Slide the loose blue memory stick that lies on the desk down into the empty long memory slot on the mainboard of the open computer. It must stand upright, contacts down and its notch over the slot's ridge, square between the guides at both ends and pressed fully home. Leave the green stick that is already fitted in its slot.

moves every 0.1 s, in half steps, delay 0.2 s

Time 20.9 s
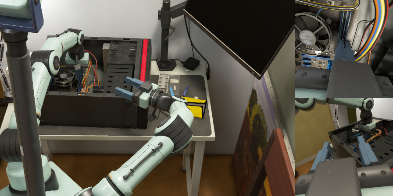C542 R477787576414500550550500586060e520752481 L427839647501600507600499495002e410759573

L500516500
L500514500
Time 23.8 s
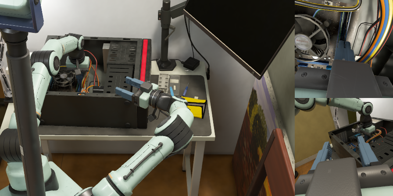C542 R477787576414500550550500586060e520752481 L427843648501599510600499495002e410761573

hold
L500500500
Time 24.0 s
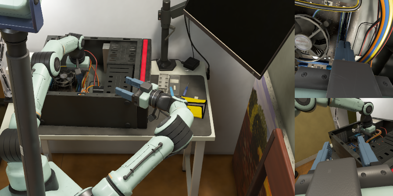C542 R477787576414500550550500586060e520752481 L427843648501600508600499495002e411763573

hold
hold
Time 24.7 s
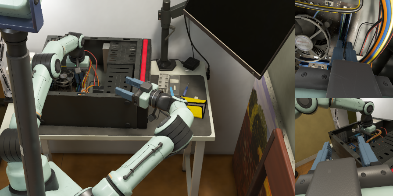C542 R477787576414500550550500586060e520752481 L427843648501600507600499495006e411763574

L501492506496500502500
L501490506
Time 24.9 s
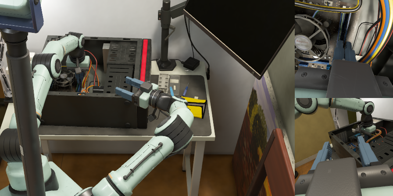C542 R477787576414500550550500586060e520752481 L427843648501600507600499495006e411763574

hold
hold
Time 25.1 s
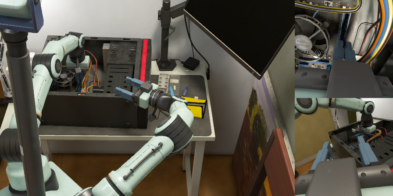C542 R477787576414500550550500586060e520752481 L427843648501600506600499495006e411764574

hold
L500500500500500500494
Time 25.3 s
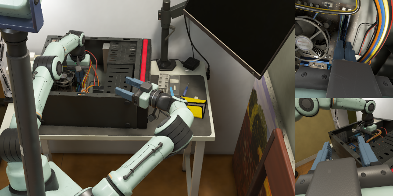C542 R477787576414500550550500586060e520752481 L427842649500600505600500495006e411766574

hold
hold
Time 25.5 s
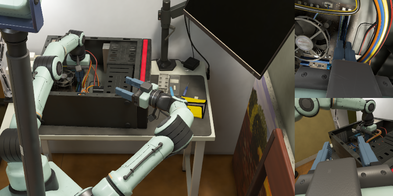C542 R477787576414500550550500586060e520752481 L427842648500600505600500495006e411766574

hold
hold
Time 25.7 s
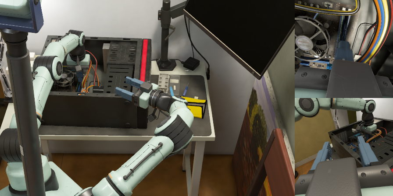C542 R477787576414500550550500586060e520752481 L427842648500600505600500495000e411767574

L500506500
L500512500
L500522500
L498526501
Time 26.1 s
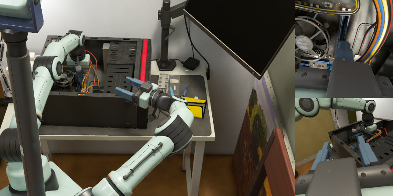C542 R477787576414500550550500586060e520752481 L427842648500600505600500495000e411767574

L499530503
L499536503
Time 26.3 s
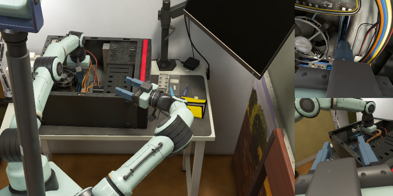C542 R477787576414500550550500586060e520752481 L427843648500600505600500495000e412767574

hold
L499536503
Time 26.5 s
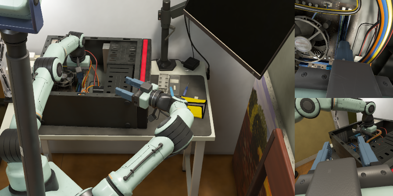C542 R477787576414500550550500586060e520752481 L427843648501600505600500495000e412768574

hold
hold
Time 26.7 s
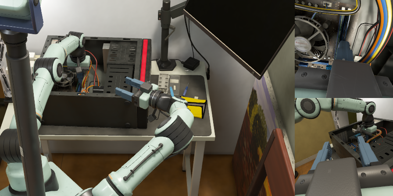C542 R477787576414500550550500586060e520752481 L427843648501600505600500495000e412769574

L497542503
L497546503
hold
